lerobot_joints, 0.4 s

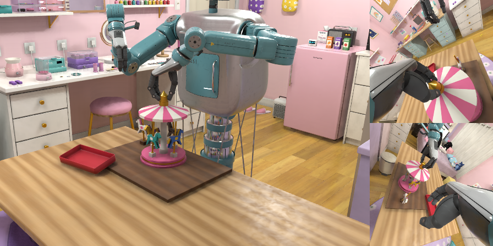R joints 64 10 -21 105 54 -112 -5, 502 -80 298, 0 0 -100, 55 84 0, 46, tips 15 16 125, 24 77 125, 6 77 125. L joints 97 55 -82 100 97 -60 -12, 534 204 243, -1 1 -100, -58 82 1, 19, tips 15 -29 124, 25 -63 126, 6 -63 125. Torso joints 274. Base. Camera 1366 1157 587, -66 -68 -33, -72 69 2
{"right_j1.pos": 64.1, "right_j2.pos": 9.7, "right_j3.pos": -21.0, "right_j4.pos": 105.3, "right_j5.pos": 53.8, "right_j6.pos": -112.0, "right_j7.pos": -4.8, "right_grip.pos": 48, "right_thumb_x.pos": 15.0, "right_thumb_y.pos": 15.9, "right_thumb_z.pos": 124.6, "right_index_x.pos": 23.5, "right_index_y.pos": 77.2, "right_index_z.pos": 125.5, "right_middle_x.pos": 6.4, "right_middle_y.pos": 77.4, "right_middle_z.pos": 125.0, "left_j1.pos": 96.8, "left_j2.pos": 54.8, "left_j3.pos": -82.4, "left_j4.pos": 99.5, "left_j5.pos": 96.9, "left_j6.pos": -60.4, "left_j7.pos": -11.7, "left_grip.pos": 20, "left_thumb_x.pos": 15.2, "left_thumb_y.pos": -28.8, "left_thumb_z.pos": 124.1, "left_index_x.pos": 24.7, "left_index_y.pos": -62.7, "left_index_z.pos": 125.9, "left_middle_x.pos": 6.2, "left_middle_y.pos": -63.4, "left_middle_z.pos": 124.7, "t1.pos": 274.1, "forward.pos": 0.0, "left.pos": 0.0, "turn_left.pos": 0.0}

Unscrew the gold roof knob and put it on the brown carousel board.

{"right_j1.pos": 64.6, "right_j2.pos": 9.5, "right_j3.pos": -21.1, "right_j4.pos": 105.2, "right_j5.pos": 53.8, "right_j6.pos": -112.2, "right_j7.pos": -4.6, "right_grip.pos": 48, "right_thumb_x.pos": 14.5, "right_thumb_y.pos": 16.0, "right_thumb_z.pos": 124.3, "right_index_x.pos": 23.5, "right_index_y.pos": 77.4, "right_index_z.pos": 125.5, "right_middle_x.pos": 6.5, "right_middle_y.pos": 77.6, "right_middle_z.pos": 125.1, "left_j1.pos": 98.9, "left_j2.pos": 53.3, "left_j3.pos": -84.9, "left_j4.pos": 114.9, "left_j5.pos": 61.9, "left_j6.pos": -73.5, "left_j7.pos": 57.5, "left_grip.pos": 5, "left_thumb_x.pos": 17.1, "left_thumb_y.pos": -44.3, "left_thumb_z.pos": 119.6, "left_index_x.pos": 22.0, "left_index_y.pos": -51.3, "left_index_z.pos": 122.6, "left_middle_x.pos": 5.5, "left_middle_y.pos": -56.9, "left_middle_z.pos": 122.3, "t1.pos": 271.7, "forward.pos": 0.0, "left.pos": 0.1, "turn_left.pos": 0.0}
